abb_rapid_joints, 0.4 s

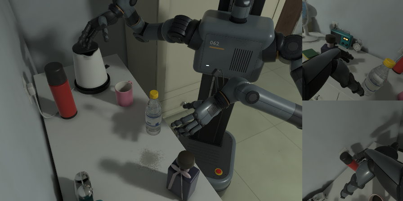R joints -37 50 90 132 -107 94 -75, 310 -507 328, 86 15 -49, -2 -95 -32, 96, tips 17 -13 122, 29 106 124, 6 107 125, -18 107 121. L joints 44 42 -41 127 -136 59 -88, 428 -120 158, -7 -78 -62, -100 9 -1, 96, tips 16 9 123, 29 -103 124, 6 -103 125, -18 -103 121. Torso joints 573. Camera 1028 -38 809, -68 -23 -69, -32 95 0
T_ROB_R: MoveAbsJ [-37.0,49.8,89.8,132.0,-106.9,94.1,-75.3], vmax, fine, tool0;
T_ROB_R: g_MoveTo 96.0;
T_ROB_R: Set_thumb [16.8,-12.7,121.9];
T_ROB_R: Set_index [29.1,105.9,123.5];
T_ROB_R: Set_middle [5.6,107.0,124.6];
T_ROB_R: Set_ring [-18.0,106.8,121.1];
T_ROB_L: MoveAbsJ [44.4,42.5,-41.2,126.7,-136.1,58.7,-88.3], vmax, fine, tool0;
T_ROB_L: g_MoveTo 95.7;
T_ROB_L: Set_thumb [16.5,9.2,123.0];
T_ROB_L: Set_index [28.7,-102.7,124.3];
T_ROB_L: Set_middle [5.6,-103.2,124.5];
T_ROB_L: Set_ring [-17.7,-103.3,121.0];
Set_torso [572.8];

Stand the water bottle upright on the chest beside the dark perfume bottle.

T_ROB_R: MoveAbsJ [-36.9,50.0,90.0,131.9,-106.8,94.3,-75.2], vmax, fine, tool0;
T_ROB_L: MoveAbsJ [46.8,33.8,-45.7,126.0,-143.9,63.6,-84.0], vmax, fine, tool0;
T_ROB_L: g_MoveTo 96.0;
T_ROB_L: Set_thumb [16.9,9.0,123.1];
T_ROB_L: Set_index [28.8,-102.8,124.3];
T_ROB_L: Set_middle [5.6,-103.3,124.5];
T_ROB_L: Set_ring [-17.9,-103.9,121.0];
Set_torso [571.6];
